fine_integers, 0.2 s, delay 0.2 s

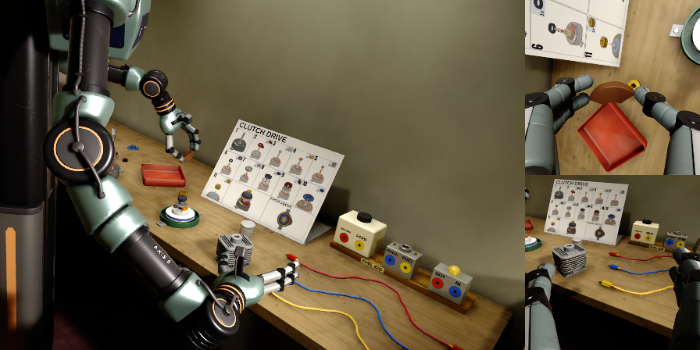R 411 -328 134, 49 87 -7, 87 -48 14, 126, tips 0 -75 146, 12 74 147, -12 74 147. L 279 274 157, 50 11 -86, -59 -69 -43, 47, tips 0 33 145, 12 -29 146, -12 -34 147. Base. Camera 203 -1091 599, 22 92 -33, 97 -17 17
41080,-32755,13377,-16007,-10892,-16210,12610,0,-7490,14558,1151,7366,14673,-1151,7366,14673,27868,27378,15679,-25589,10508,-6332,4737,0,3290,14520,1152,-2920,14639,-1152,-3394,14657,0,0,0

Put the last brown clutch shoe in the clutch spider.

40465,-31985,13885,-16021,-10985,-16244,12610,0,-7487,14559,1152,7361,14675,-1151,7361,14675,27218,28160,15648,-25610,10506,-6471,3281,0,2924,14448,1151,-2942,14636,-1152,-2872,14587,-7170,5780,1954
